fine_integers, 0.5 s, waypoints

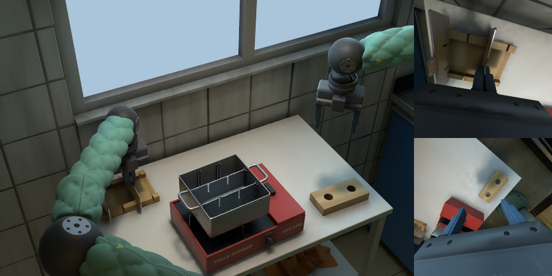R 705 -69 1063, 0 0 -100, -61 -79 0, 80. L 891 448 875, 0 0 -100, 10 -99 0, 2. Camera -254 630 1985, 72 -26 -64, -35 -94 -1
70471,-6867,106255,29756,-10065,-26,7961,89120,44773,87475,-31341,-1646,48,215

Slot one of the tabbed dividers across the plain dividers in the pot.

70464,-6879,106258,29751,-10067,-24,7961,89050,44792,90195,-31330,-1653,32,6
